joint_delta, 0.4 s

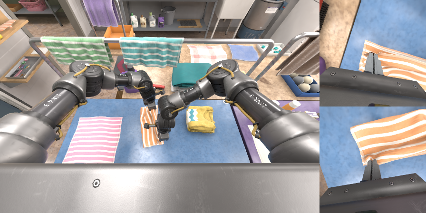R joints 75 -1 -123 101 -53 -22 86, 355 -1 916, 0 13 -99, 98 20 3, 2. L joints 74 4 -113 69 -52 -13 76, 559 44 917, 16 -10 -98, -97 -20 -14, 2. Torso joints 944. Base. Head 0 58. Camera 119 0 1625, 53 0 -85, 0 -100 0

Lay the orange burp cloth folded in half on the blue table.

R470509481460524494453502 L465469490429528503473503
